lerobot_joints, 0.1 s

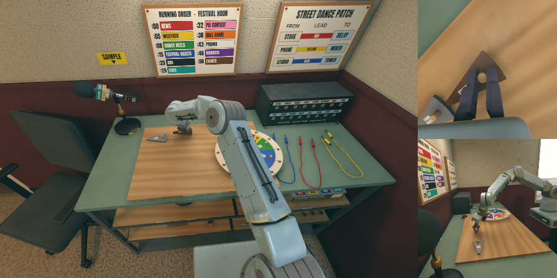R joints -12 62 25 65 138 -60 103, 739 221 69, 39 -21 -89, -49 -87 -1, 12. Torso joints 562. Camera 21 178 702, 71 -7 -71, -9 -100 0
{"j1.pos": -11.5, "j2.pos": 62.0, "j3.pos": 25.3, "j4.pos": 65.2, "j5.pos": 138.2, "j6.pos": -60.5, "j7.pos": 102.7, "grip.pos": 17, "t1.pos": 562.2}

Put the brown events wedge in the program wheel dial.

{"j1.pos": -4.9, "j2.pos": 57.7, "j3.pos": 30.3, "j4.pos": 72.8, "j5.pos": 133.0, "j6.pos": -55.4, "j7.pos": 93.7, "grip.pos": 0, "t1.pos": 561.8}
